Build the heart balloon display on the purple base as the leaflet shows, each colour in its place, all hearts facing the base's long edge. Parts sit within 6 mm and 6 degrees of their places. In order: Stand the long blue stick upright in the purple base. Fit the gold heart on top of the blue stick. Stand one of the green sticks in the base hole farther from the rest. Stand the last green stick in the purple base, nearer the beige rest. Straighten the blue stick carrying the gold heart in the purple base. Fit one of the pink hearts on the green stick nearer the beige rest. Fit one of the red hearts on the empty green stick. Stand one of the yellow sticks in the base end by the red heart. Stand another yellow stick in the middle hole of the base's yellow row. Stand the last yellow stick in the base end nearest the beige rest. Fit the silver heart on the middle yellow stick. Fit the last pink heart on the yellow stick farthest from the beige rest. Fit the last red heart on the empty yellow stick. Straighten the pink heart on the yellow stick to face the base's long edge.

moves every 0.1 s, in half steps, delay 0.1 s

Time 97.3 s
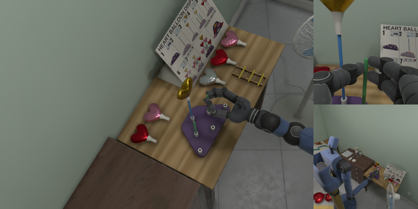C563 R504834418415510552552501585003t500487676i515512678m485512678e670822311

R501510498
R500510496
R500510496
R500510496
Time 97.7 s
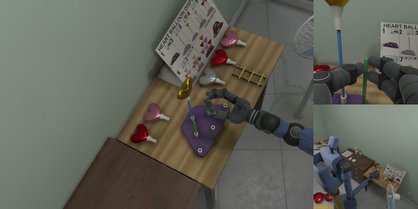C563 R504836417415510552552501585003t500487676i515512678m485512678e670822311

R501510498
R501512498
R501512498
R499510497
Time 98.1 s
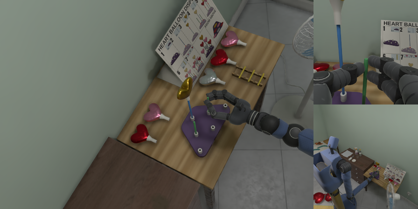C563 R504839418415510552552501585003t500487676i515512678m485512678e669822311

R500508496
R502508497
R502506497
hold
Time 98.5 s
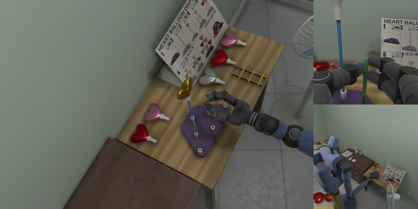C563 R504841417415510552552501585003t500487676i515512678m485512678e669822310

R499500497
hold
Rt500508497i500493497m500493497
Rt500503499i500497499m500497499
Rt500499500i500501500m500501500
Rt500498500i500502500m500502500
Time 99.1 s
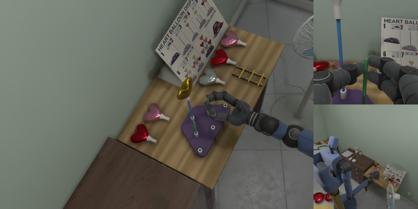C563 R504841418415510552552501585004t500486676i515512678m485513678e669823310

Rt500497500i500503500m500503500
Rt500496500i500504500m500504500
Rt500495500i500505500m500505500
hold
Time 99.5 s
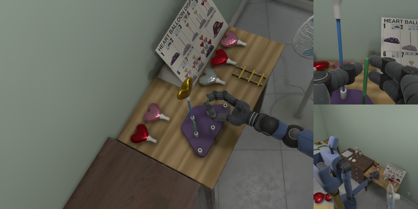C563 R504841418415510552552501585013t500482676i515517678m485517678e669823310

hold
hold
R503496495
R524486484
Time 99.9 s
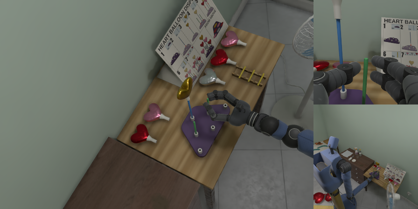C563 R504841417415510552552501585017t500480676i515519678m485519678e669822310

R546470473498502499500
R556450487490498497500
R551436509480494495500e556482551
R529436522475496488500e532484572
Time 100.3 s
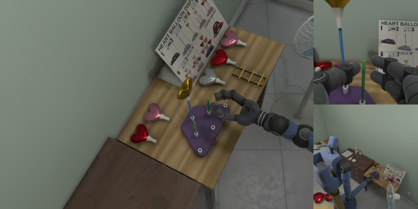C563 R514832416415515550551506586017t500480676i515519678m485519678e680820310

R500442516474500480500
R477448503475506476500
R466452494478512473500
R449462480490518478500
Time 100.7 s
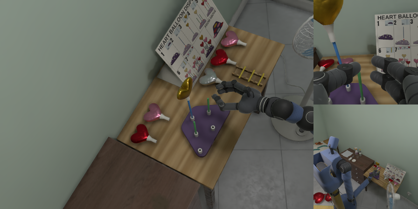C563 R512822418421537549556512582017t500480676i515519678m485519678e675820319

R432472465499520486500e391524476
R429496456511518497500
R439512457523514509500
R453526461529510517500
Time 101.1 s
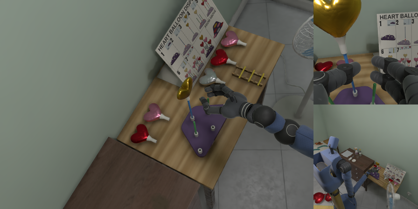C563 R499820411428536559566506575017t500479676i515519678m485519678e658824309

R462528466532508521500
R459530478532508521500
R455530490528508519500
R454524508518506513500
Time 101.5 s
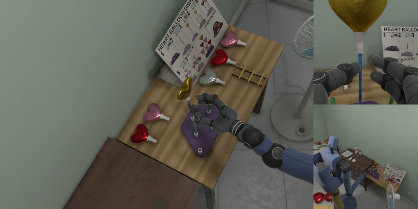C563 R490826407428513568569501572017t500479676i515519678m485519678e651825300

R459514522509504505500
R474504520
hold
R502498497
